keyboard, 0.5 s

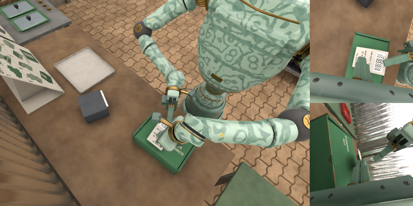R 104 640 298, -15 13 -98, -8 -99 -12, 0. L 62 600 223, -33 91 25, 61 0 79, 0. Base. Camera 773, 6 85 52, 100 -7 0

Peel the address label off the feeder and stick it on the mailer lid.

R> d3 f13 w3 L> f20
